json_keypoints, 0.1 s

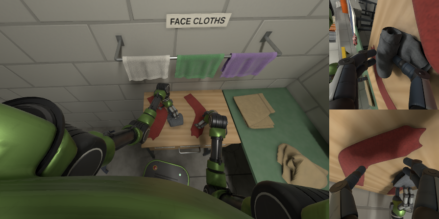R 500 -151 871, 14 31 -94, -92 40 0, 84, tips 0 -51 146, 12 50 147, -12 50 147. L 496 35 847, -57 -64 -52, 34 39 -86, 37, tips 0 28 146, 12 -25 146, -12 -26 146. Base. Head 14 60. Camera 98 16 1637, 48 12 -87, 24 -97 0
{"right": {"points": [482.7, -188.1, 983.8, 547.4, -171.9, 871.1, 451.8, -129.9, 870.7], "thumb": [0.0, -51.4, 146.0], "index": [11.5, 50.1, 146.8], "middle": [-11.5, 50.0, 146.6]}, "left": {"points": [564.4, 111.6, 909.3, 505.4, 46.0, 823.2, 486.1, 24.0, 871.7], "thumb": [0.0, 28.4, 145.7], "index": [11.5, -25.3, 146.4], "middle": [-11.5, -25.5, 146.2]}, "base": [0.0, 0.0, 0.000], "head": [0.243, 1.046]}

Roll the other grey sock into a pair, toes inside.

{"right": {"points": [482.8, -188.2, 983.7, 547.5, -172.0, 871.1, 451.9, -130.0, 870.6], "thumb": [0.0, -51.7, 146.0], "index": [11.5, 50.5, 146.8], "middle": [-11.5, 50.4, 146.5]}, "left": {"points": [573.8, 119.0, 920.2, 513.5, 52.5, 837.1, 496.6, 33.8, 878.2], "thumb": [0.0, 26.4, 144.7], "index": [11.5, -24.3, 146.4], "middle": [-11.5, -25.5, 147.2]}, "base": [0.0, -0.2, 0.000]}
